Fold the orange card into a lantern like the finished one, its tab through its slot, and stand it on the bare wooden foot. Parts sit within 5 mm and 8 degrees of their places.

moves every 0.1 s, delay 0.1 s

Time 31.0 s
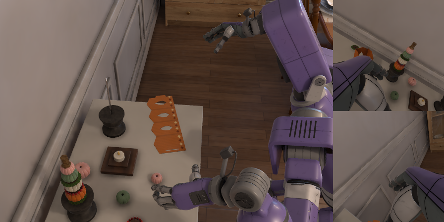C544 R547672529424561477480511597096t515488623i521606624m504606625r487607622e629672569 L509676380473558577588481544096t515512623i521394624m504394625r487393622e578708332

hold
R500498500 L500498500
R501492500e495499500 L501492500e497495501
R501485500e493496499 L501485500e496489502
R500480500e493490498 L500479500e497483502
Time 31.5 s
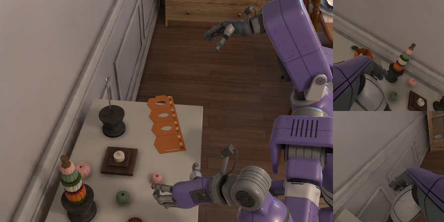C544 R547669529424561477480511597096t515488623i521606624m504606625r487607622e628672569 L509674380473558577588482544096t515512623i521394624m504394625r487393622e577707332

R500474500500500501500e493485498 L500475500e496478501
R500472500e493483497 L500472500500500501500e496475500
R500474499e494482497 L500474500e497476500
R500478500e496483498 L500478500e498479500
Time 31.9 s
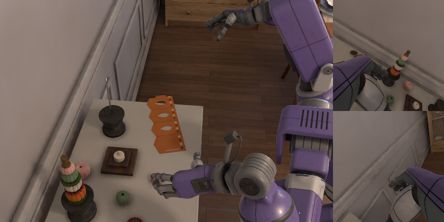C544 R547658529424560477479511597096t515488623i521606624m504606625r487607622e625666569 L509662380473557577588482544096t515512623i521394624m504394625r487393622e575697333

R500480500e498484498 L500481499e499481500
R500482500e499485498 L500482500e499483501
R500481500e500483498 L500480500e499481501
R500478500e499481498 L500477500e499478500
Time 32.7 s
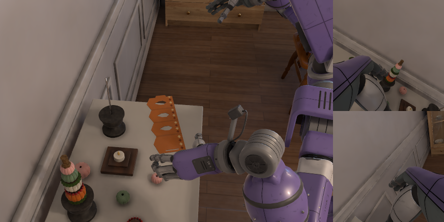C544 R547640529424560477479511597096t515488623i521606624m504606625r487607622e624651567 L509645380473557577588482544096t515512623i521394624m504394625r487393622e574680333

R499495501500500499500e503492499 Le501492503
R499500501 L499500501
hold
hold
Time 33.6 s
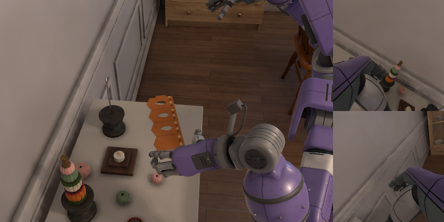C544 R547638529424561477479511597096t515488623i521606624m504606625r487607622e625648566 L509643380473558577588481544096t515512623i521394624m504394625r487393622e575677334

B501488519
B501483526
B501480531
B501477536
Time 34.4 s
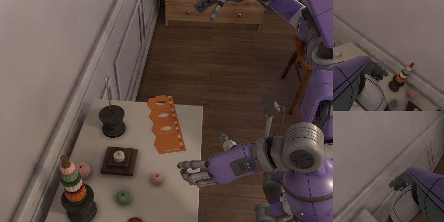C544 R537638528430561464463511592096t515488623i521606624m504606625r487607622e607648578 L526643374460557572579481559096t515512623i521394624m504394625r487393622e598677340

B503464555
B503462558
B503461560
B503462560
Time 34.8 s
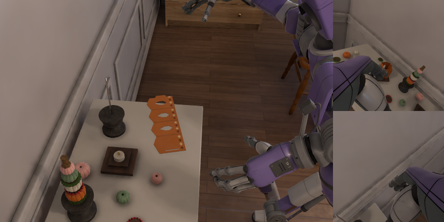C544 R528638525436561453448511585096t515488623i521606624m504606625r487607622e589648586 L542643371449557564568481571096t515512623i521394624m504394625r487393622e619677350

B503462560
B503463559
B503463557
B503463556
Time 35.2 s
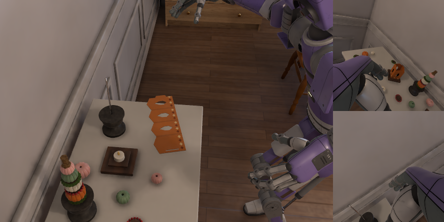C544 R519638520446561442434511574096t515488623i521606624m504606625r487607622e568648590 L560643371439558554554482582096t515512623i521394624m504394625r487393622e640677364

B502465554
B502468550
B502470547
B501474541
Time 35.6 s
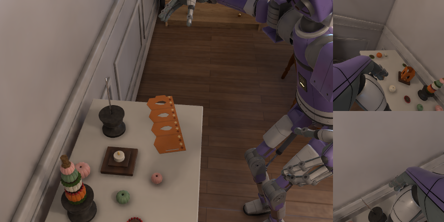C544 R511638514457561434422511561096t515488623i521606624m504606625r487607622e545648592 L578643375430558542539482590096t515512623i521394624m504394625r487393622e659677383

B501477536
B501480531
B501484525
B501487520
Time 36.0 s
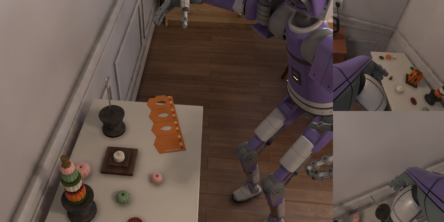C544 R507638510463561430416511553096t515488623i521606624m504606625r487607622e535648591 L587643378426558535530482594096t515512623i521394624m504394625r487393622e666677392

B500491514
B500495507
hold
hold
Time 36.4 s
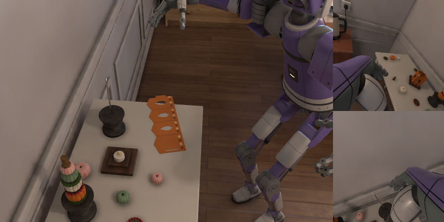C544 R505638508467561428414511550096t515488623i521606624m504606625r487607622e530648590 L591643380425558532526482595096t515512623i521394624m504394625r487393622e669677397

hold
hold
hold
Rt505503501i500503499
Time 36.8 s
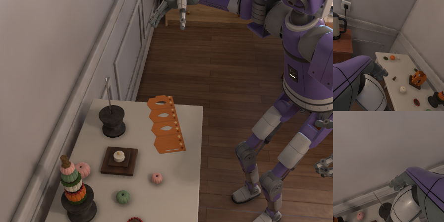C544 R505638508467561428414511550096t515488623i521606624m504606625r487607622e530648590 L591643380425558532526482595096t515512623i521394624m504394625r487393622e669677397

Rt534524502i501513494m500508499r500503499
Rt556554489i503522488m500522494r499512496
Rt551579468i505531477m500535486r497524488
Rt513586454i504524480m500534481r496527484
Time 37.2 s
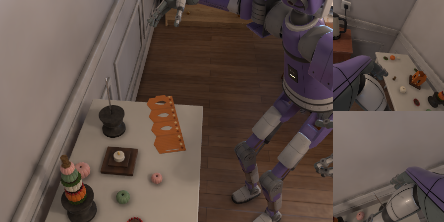C544 R505638508467561428414511550090t551512624i522618619m504617624r487612620e530648590 L591643380425558532526482595096t515512623i521394624m504394625r487393622e669677397

Rt485563462m501519487
Rt478533480m501509492r498510492
Rt488511494i501504495m500505495r499508492
Rt493504498r499506493
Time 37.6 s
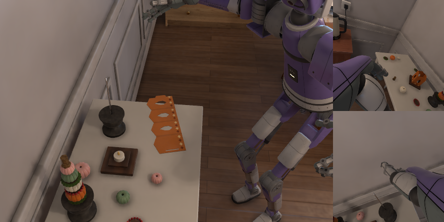C544 R505638508467561428414511550029t562599577i526639603m505650606r483639604e530648590 L591643380425558532526482595096t515512623i521394624m504394625r487393622e669677397

R500503502499499495500t496502500e504497507 L497504501502499500500t500495501i500505501m500506500r500506500
R501507506496498486500e510496518 L492511502505497500500t500489501i500511501m500511500r500511500
R502511511493498478500t499501499i500504496e513499519 L488517504507496500500t500489501i500513501m500512500r500512500
R502515514493499473500e513504520 L485521506508495500500t500488500i500512500m500512500r500512500
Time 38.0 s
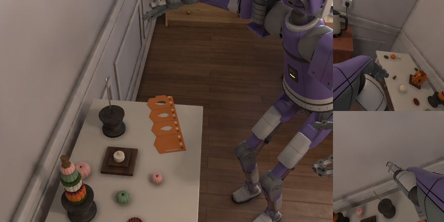C544 R506640508473562426415521548027t556603575i526639602m504653602r482645597e532647593 L589645380424557532524478595091t515506624i521401626m504400625r488399622e669677398

R502517513494500471500 L484522506509494500500t500488500i500511500m500512500r500512500
R502517512495501470500i501503496 L484523506509494500500t500488500i500511500m500512500r500512500
R502517512496503469500 L485524506509494501500t500488500i500511500m500512500r500512500
R502518511498505470500 L486523506508494501500t500489500i500511500m500512500r500512500
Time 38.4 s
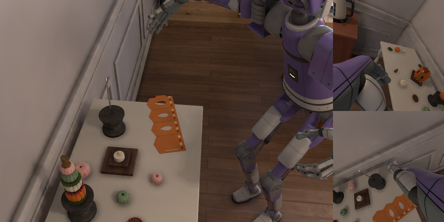C544 R508647514500559420432559544028t555604574i526642599m504653602r482645597e536649600 L583654383422553533516466593060t515491624i521416626m504416625r488415622e669681399

R503520511499507471500 L486523506508494500500t500490500i500512500m500512500r500512500
R503522510500509470500 L486524507508494500500t500491500i500506500m500505500r500505500
R502521508502510472500 L486524508508494500500t500497500i500505500m500505500r500505500
R502522506503512473500i500503496 L487524508508494500500t500497500
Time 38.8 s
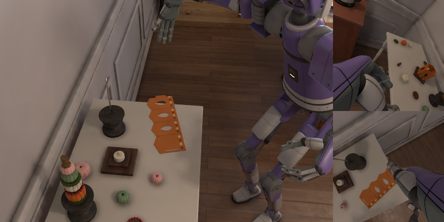C544 R510655518516553417470583547028t555604574i527642599m504653602r482645597e538651601 L576664386418548532509455589033t515478625i521430626m504429625r488429622e669685401

R502523505504514473500i500503497 L487524507508494500500i500503499m500501499
R503524503504516474500i500502497 L488525508508494500500t501490498i500506498m500503499
R502524502505518475500i500502497 L488525509508494501500t500498500i500501500m500501500
R502524501506519477500i500499500 L489525509508494501500t500494499i500503500m500502500
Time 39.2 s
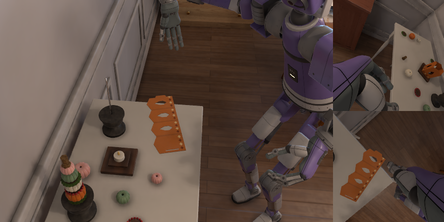C544 R511664520520549415514584552029t555604574i527644597m504653602r482645597e537654600 L571675389416544530501445583025t515473624i521434625m504432625r488432622e668688403

R502524499506520478500i500499501 L489525510508494501500t499503501i500497501m500499501
R501525497506521479500 L489525510507494501500
R501525496507522480500 L490525511507494501500
R501524496507523481500e503503503 L491525511508494502500
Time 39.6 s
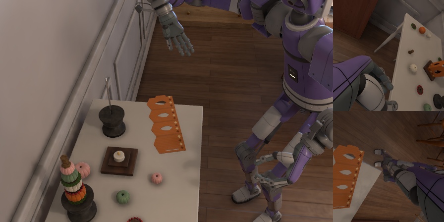C544 R511675520510550414556568547029t555604574i527643597m504653602r482645597e538657600 L566685393412540527494435576024t515472624i521434625m504433625r488432622e667694407

R501524495507524481500e504503504 L492526511508494502500
R500524494506524482500 L493525512507494502500
R500524493506524483500 L493524512507493502500
R500524493507525482500 L493526513508493502500
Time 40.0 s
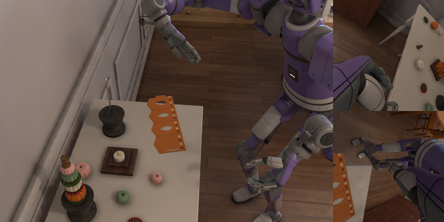C544 R511685518496557418585545527029t555604574i527643597m504653602r482645597e539659602 L562696398409534523490427568026t515474625i521433625m504432626r488432622e666701413

R499522493506525483500 L495525514507494502500e500516518
R499523492506525483500 L496525514507494503500e502515521
R499523492506525483500 L496524515507493503500e502516524
R499523493506524483500 L497524516507493503500e502516527
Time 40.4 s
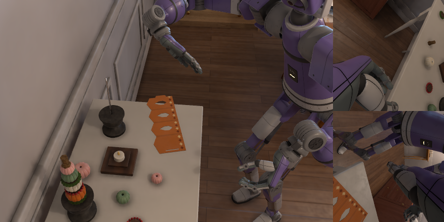C544 R510696515483568428598519495029t555604574i527643597m504653602r482645597e541662603 L559706403406529518487420558026t515474625i521433625m504432626r488432622e666708421

R499523494506525483500 L498525517507494503500
R498522495506524483500 L499524518507494504500
R498522496506524482500 L500523519507493504500
R498522497507524482500 L501522519507493504500
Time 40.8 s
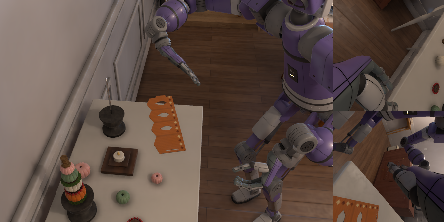C544 R509706513478579442592496460029t555604574i527643597m504653602r482645597e542664603 L558717410403522511486413548026t515474625i521433625m504432626r488432622e667715433

R498521500508523482500 L502522519507494504500
R498520502509523481500 L503522521507494504500e505509541
R499519504510522481500 L503521521506494504500
R499518507511521481500 L503520522506494504500
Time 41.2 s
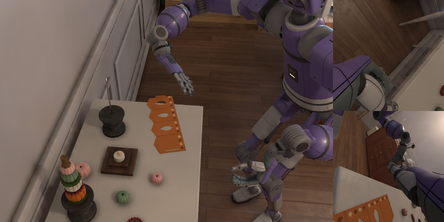C544 R509716513484590459568479430029t555604574i527643597m504653602r482645597e542666604 L559726418401516504487408537026t515474625i521433625m504432626r488432622e670719449

R498517510513520481500 L504519521506493505500
R498516513516519481500 L505519522506493505500
R499514515517518483500 L506518523505494505500
R500512517519518484500 L506518523505494505500
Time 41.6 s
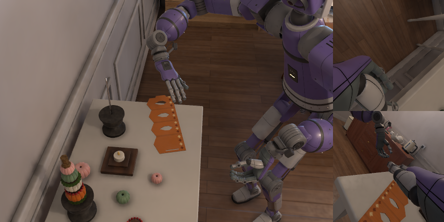C544 R509724518502598479537480409029t555604574i527643597m504653602r482645597e542666603 L561734427401509495490404527026t515474625i521433625m504432626r488432622e673719467

R500510517518516487500 L505516520505494505500
R499508514515513490500 L504513517505495504500
R500505509509509494500 L503508511503497503500e504494513
R500502504504504498500 L501503505e503497504
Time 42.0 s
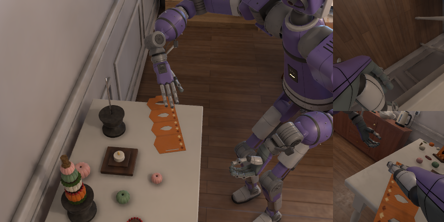C544 R509729526520598501512499401029t555604574i527643597m504653602r482645597e541665602 L563740436401503487495402520026t515474625i521433625m504432626r488432622e676716481

R500500501501501500500 Le501499500
L500500500
hold
R497506498500497500500
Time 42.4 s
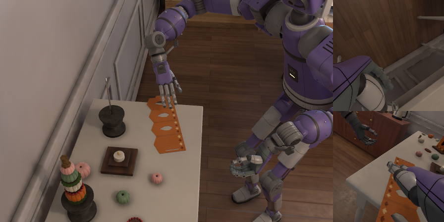C544 R509729527522597504508502400029t555604574i527643597m504653602r482645597e541665602 L564741437401501486496402519026t515474625i521433625m504432626r488432622e676715482

R491517495499493501500
R488524493498491502500
R489524494498491502500
R492521497499494502500
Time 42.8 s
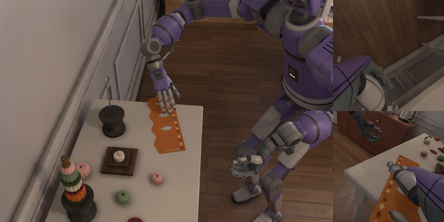C544 R506736525520598504518501402029t555604574i527643597m504653602r482645597e538669597 L564741437401501486496402519026t515474625i521433625m504432626r488432622e676715482

R496518499
R499513500500499501500
hold
hold
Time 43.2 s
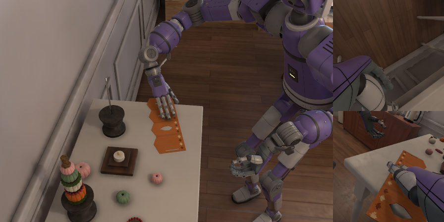C544 R504743524518598505522500403029t555604574i527643597m504653602r482645597e537673593 L564741437401501486496402519026t515474625i521433625m504432626r488432622e676715482

hold
R500500500
R500501500
R500502500
R500503500
R500503500
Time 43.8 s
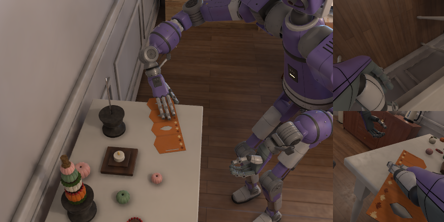C544 R504743524518598505522500403029t555604574i527643597m504654602r482645597e537673593 L564741437401501486496402519026t515474625i521433625m504432626r488432622e676715482

Rr500499501
R504502495m500499501
R510502487r500499502
R516502479501499500500r500499502
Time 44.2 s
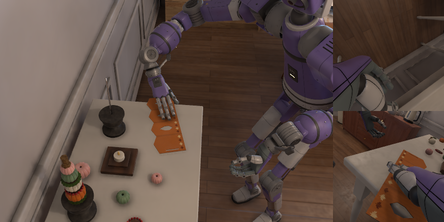C544 R504744524518598504522500402029t555604574i527643597m504654601r482645597e537674593 L564741437401501486496402519026t515474625i521433625m504432626r488432622e676715482

R519502475r500499502
R521502473501499500500m500498502r500499501
R522502471
R522502471501498499500
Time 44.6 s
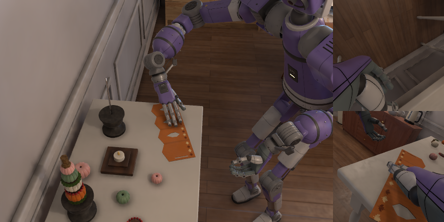C544 R511744513518598503523499403029t555604574i527643597m505654601r482645597e536675591 L564741437401501486496402519026t515474625i521433625m504432626r488432622e676715482

R523502471m499498503
R522502472502499500500
R523502472
R520502475501499500500
